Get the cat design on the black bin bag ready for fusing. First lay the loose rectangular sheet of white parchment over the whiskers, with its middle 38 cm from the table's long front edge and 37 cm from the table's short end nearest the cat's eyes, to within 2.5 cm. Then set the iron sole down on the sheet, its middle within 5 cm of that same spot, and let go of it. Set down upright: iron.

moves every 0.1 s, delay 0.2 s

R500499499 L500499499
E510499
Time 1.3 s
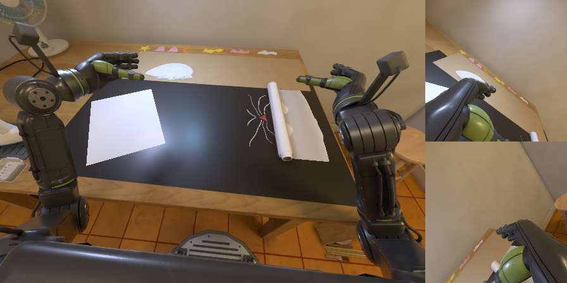C553 R571561351460522589591499541096t515488623i521606624m504606625r487607622l472604602e600611263 L450563359589525538540495409096t515512623i521394624m504394625r487393622l472396602e411613275 E505553

E535496
E564492
E583490
E580490
E556493
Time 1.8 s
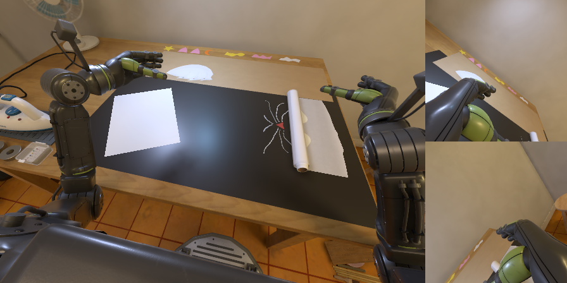C552 R589562339475522594597499526096t515488623i521606624m504606625r487607622l472604602e604611247 L472563366594525523525494403096t515512623i521394624m504394625r487393622l472396602e419613289 E515552

hold
hold
hold
hold
hold
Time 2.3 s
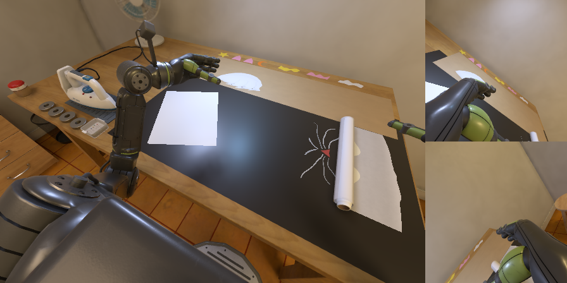C550 R612562314498522598600499502096t515488623i521606624m504606625r487607622l472604602e604612222 L505563369597525499501494400096t515512623i521394624m504394625r487393622l472396602e435613307 E528550

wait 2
Rt515509502i501506498m500502500
Rt545536498i502518491m500514497r499507498l499501499
Rt559566481i504527484m500523494r498516493l497504498
Rt542586461i505531477m500535485r496531482l493511492
Rt503582453i503520483m501529483r496525485l489519483
Rt481555466i502510490m501519487r497520484l492513488
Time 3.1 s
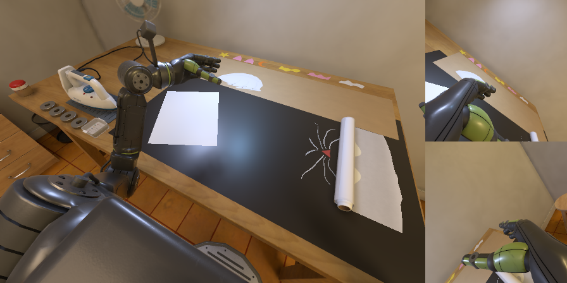C550 R612562314499522598600499502078t569533616i524626613m504624621r486618617l470605602e604612221 L505563369597525499501494400096t515512623i521394624m504394625r487393622l472396602e436613307 E529550

Rt479527483m500511490l495507492
Rt491508495i501503496r499506494l498503496
Rt494503499i500502497
Rt497502500r500501499e509493495
Rl500501499e519484489
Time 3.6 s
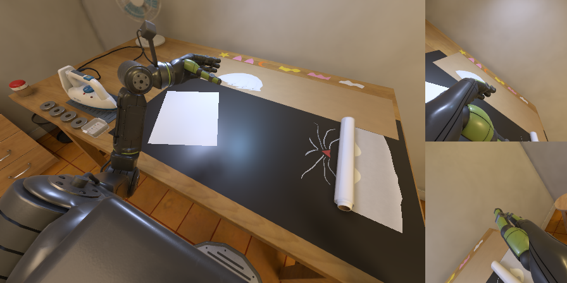C550 R612562314499522598600499502030t559602574i527642598m504652603r482645598l461619590e604612221 L505563369597525499501494400096t515512623i521394624m504394625r487393622l472396602e436613307 E529550

Rt499500501e524479487
Rt499500500e523477488
Re518481490
hold
hold
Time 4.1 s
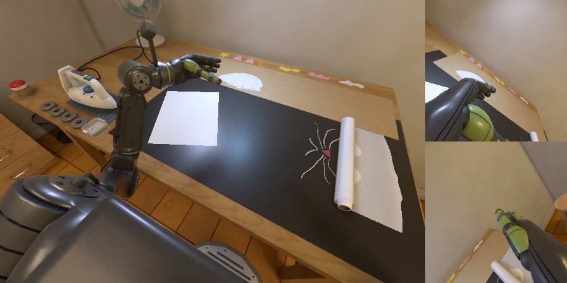C550 R612562314499522598600499501029t555604574i527643597m504653602r482645598l461620589e613604217 L505563369597525499501494400096t515512623i521394624m504394625r487393622l472396602e436613307 E529550

hold
Le490496500
Le476490500
Le468486501
Le468483501
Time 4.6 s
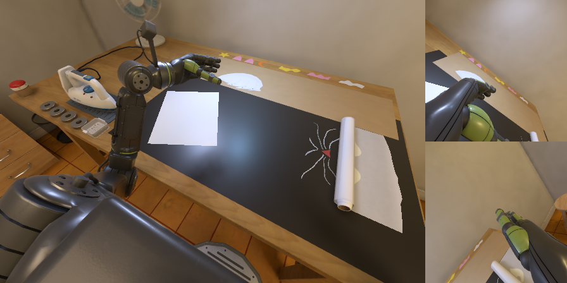C550 R612563314499522598600499502029t555604574i527643597m504653602r482645598l461620589e615602215 L505564369597525499501494400096t515512623i521394624m504394625r487393622l472396602e431612307 E529550

L500499499e469481500
Le474482500
hold
L500499499
hold
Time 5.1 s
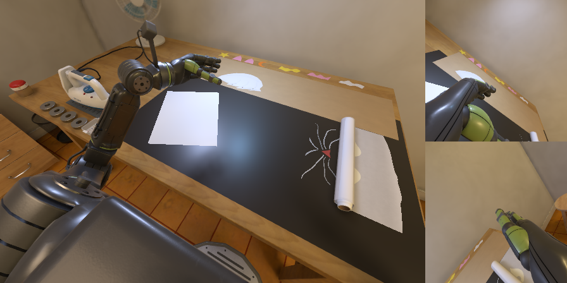C550 R612563314499522598600499502029t555604574i527643597m504653602r482645598l461620589e615602215 L505564369597525499501495400096t515512623i521394624m504394625r487393622l472396602e418604307 E529550

hold
R499499500 Lt500499500i500501500m500501500r500501500
R495501502498498498500 L499501500502503502500
R489505505496495495500 L498503502505506504500t501500500i500502501m500501500r500503500l500502501
R482509509494493493500 L497506504508509507500t500499501m500502500r500502500
R478511512492491491500e503496506 L497508505510511509500t500497501i500503501m500504500r500503500l500502501
R475512514491490490500e504494508 L497508505511512509500m500503500l500501501
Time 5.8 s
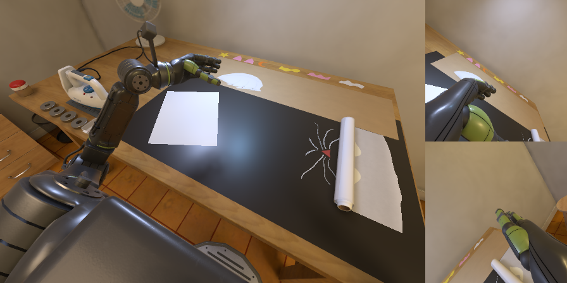C550 R610564315496525597600495505029t555604574i527643597m504653602r482645598l461620589e615601216 L504564369596527496497498400096t515511623i521396624m504395625r487395622l472396603e416602307 E529550

R475512514491489490500 L497508505511512509500t500496501i500503500m500504500r500503500
R474513514491489490500 L497509505511513509500t500494502i500503501m500501501l500502501
R474513513491490490500 L497509504511513510500t500496500i500503500m500504500r500504500
R474512513491490490500 L497508504511512510500t500493502i500504501m500502500l500502501
R475512514491489490500 L497508504511512510500t500499499i500503499m500503499r500504500l501500500
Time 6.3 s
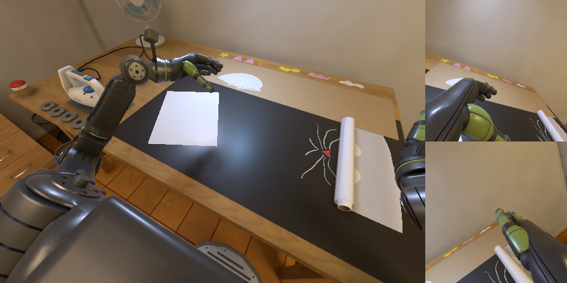C550 R597571322485541590595480525029t555604574i527643597m504653602r482645598l461620589e616600221 L503570372588545482473514405092t515507625i521400626m504399625r488399622l472399604e413597310 E529550

R475512514491489490500e500494518 L497508504511512510500m500502500r500502500l500499500
R475512513491490490500e500493520 L497508504511512509500i500502499m500504500r500503500l500501500
R474512513490490491500e497494522 L497508503511513509500t499500499i500499500m500501500l500503501
R474512514491490491500e495495522 L497508503511513510500t500493501i500505501m500503500r500504500l500506503
R474512514491490490500 L498508503511512510500t500496500i500503500m500503500
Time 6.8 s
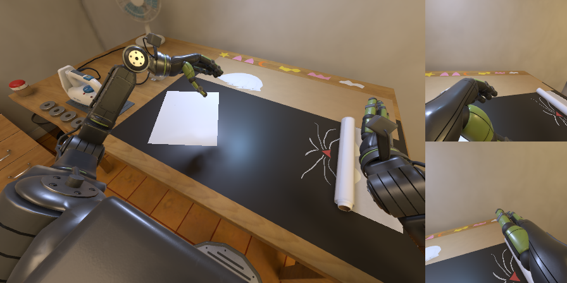C550 R582579330479559578583469546029t555604574i527643597m504653602r482645598l461620589e615598230 L500576374573564474449525418084t516503624i521405625m504403625r488403622l472400605e415593315 E529550

R474513513491490490500 L498509503511512510500t500492501i500505500m500502500r500504500l500502501
R474512513491489490500 L498508503511512509500t500498499m500503500r500502500
R474512513491489490500 L498508503511512509500t500493500i500503500m500503500r500503500l500502501
R474512513491490490500 L498509503511513510500t500500499i500502500m500504500
R474512514491490490500e490490525 L498509502511513510500t500494500i500504500r500504500l500503501
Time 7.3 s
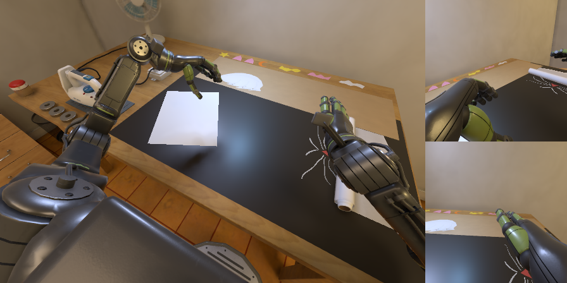C550 R568587337478576562566465567029t555604574i527643597m504653602r482645598l461620589e612595243 L498582376553580474427528438073t515496625i521409626m504407625r488408621l473407608e419589321 E529550

R474512514491490490500e490488525 L498508502511512509500t499500500i500502500m500504500
R474512513491490491500 L498508502511512509500t500494500i500502500m500502500r500504500l500503501
R473513513491490491500 L498509503511512510500t499500500i500502500m500504500r500502500
R473512514491490490500 L499510503511512510500t500495500i500503500m500501500r500503500l500503500
R474513514491490490500 L499511503511513509500t500499500i500503500m500504500
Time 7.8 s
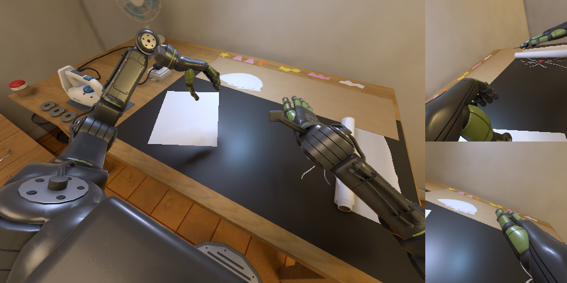C550 R554595344484589544545467583029t555604574i527643597m504653602r482645598l461620589e605590256 L496588378533593481410524463064t515492624i521413626m504412625r488413621l473411609e424585325 E529550

R474513513491490490500 L499511503511513509500t500494500m500501500r500504500l500503500
R474514514492490490500 L499511503510512510500t500499500i500503500m500504500l500502500
R475515515492490491500e478488522 L499512504510512510500t500494500i500503500m500501500r500503500l500503500
R478519516493491492500e478490519 L499515506510511508500t500501500i500503500m500504500
R482522518495493494500 L501518508508509506500t500494500i500503500m500502500
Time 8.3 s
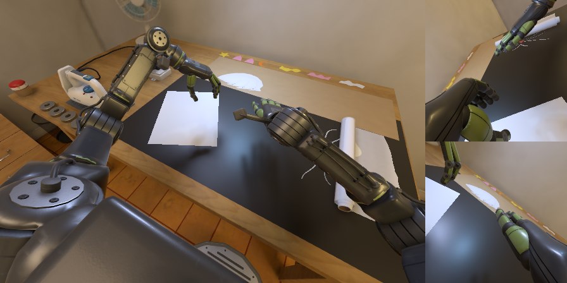C550 R540604351495597526522476594029t555604574i527643597m504653602r482645598l461620589e594585269 L494595381512599495401511489055t515486624i521417626m504416625r488417621l473415609e428582328 E529550

R487529521 L504526515505505504500t500502500i500501500m500503500
R493532522 L506531520m500501500
R498522514500500500500 L505522514
R500507504
hold
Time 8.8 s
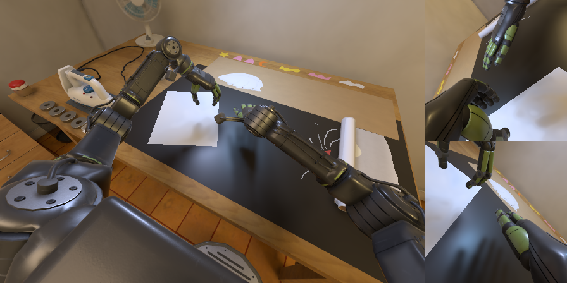C550 R532618362502599517511483598029t555604574i527643597m504653602r482645598l461620589e583585276 L495608388502600505400502504050t515485624i521420626m504419625r488419621l473417609e434583330 E529550

hold
hold
hold
R501498499
L501497498
hold
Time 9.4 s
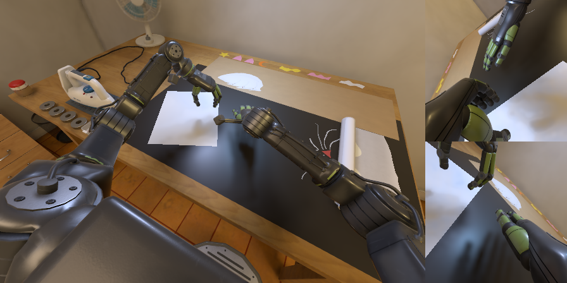C550 R531620363502599517511483598029t555604574i527643597m504653602r482645598l461620589e582585276 L495610390502600505400502503052t515486624i521420626m504419625r488419621l473417609e435583330 E529550

R501498499
hold
hold
R499504500e500498501 L500503500
R498509501e499496502 L499508501
R498514501e499495503 L499514501
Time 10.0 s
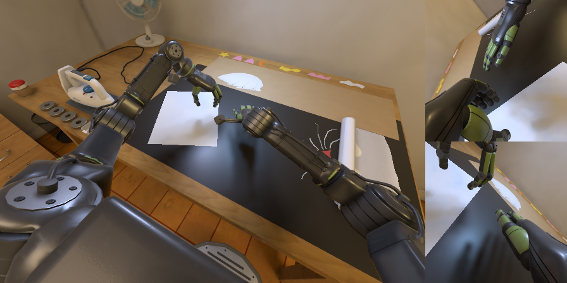C550 R531620363502599517511483598029t555604574i527643597m504653602r482645598l461620589e582585276 L495609389502600505400502503052t515486624i521420626m504419625r488419621l473417609e435583330 E529550

R498516502e499495503 L499516502
R498515501e499496502 L499516500
R499511500e499497501 L500512499
R500510498 L500509499
R501510498 L500509499
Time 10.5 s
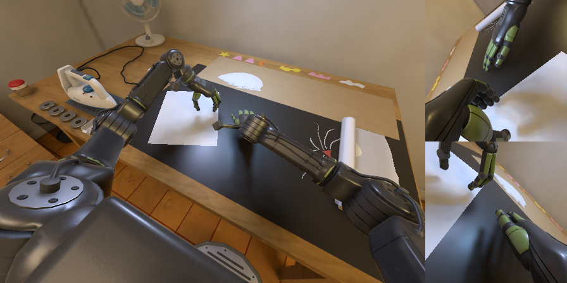C550 R530627364502599517511483598029t555604574i527643597m504653602r482645598l461620589e582583277 L495617390502600505400502503052t515486624i521420626m504419625r488419621l473417609e435586329 E529550

R501506499
L501501499
hold
hold
R500501499 L500503499
R500502499m501499501 L500507499
